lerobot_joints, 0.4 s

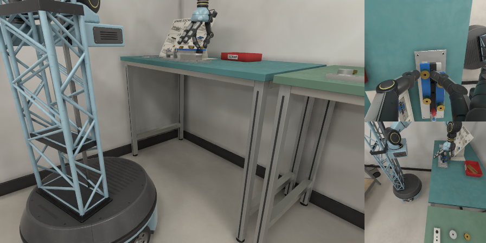R joints -25 56 -76 113 61 65 128, 591 -268 946, 0 -1 -100, -91 42 0, 23, tips 0 -25 176, 30 126 155, 0 21 179, -30 122 160. Torso joints 480. Base. Camera -510 -825 951, 80 49 -35, 53 -85 1
{"j1.pos": -25.5, "j2.pos": 55.6, "j3.pos": -75.6, "j4.pos": 113.0, "j5.pos": 61.0, "j6.pos": 65.5, "j7.pos": 128.4, "grip.pos": 15, "thumb_x.pos": 0.0, "thumb_y.pos": -24.8, "thumb_z.pos": 176.1, "index_x.pos": 30.3, "index_y.pos": 126.4, "index_z.pos": 155.4, "middle_x.pos": 0.0, "middle_y.pos": 21.5, "middle_z.pos": 179.3, "ring_x.pos": -30.3, "ring_y.pos": 121.8, "ring_z.pos": 159.6, "t1.pos": 479.7, "forward.pos": 0.0, "left.pos": 0.0, "turn_left.pos": 0.0}

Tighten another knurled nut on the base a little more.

{"j1.pos": -23.0, "j2.pos": 49.2, "j3.pos": -69.4, "j4.pos": 113.0, "j5.pos": 55.1, "j6.pos": 59.7, "j7.pos": 93.1, "grip.pos": 22, "thumb_x.pos": 0.0, "thumb_y.pos": -28.7, "thumb_z.pos": 176.1, "index_x.pos": 30.3, "index_y.pos": 126.1, "index_z.pos": 155.7, "middle_x.pos": 0.0, "middle_y.pos": 26.0, "middle_z.pos": 178.8, "ring_x.pos": -30.3, "ring_y.pos": 123.9, "ring_z.pos": 157.5, "t1.pos": 479.6, "forward.pos": -0.1, "left.pos": -0.1, "turn_left.pos": 0.0}
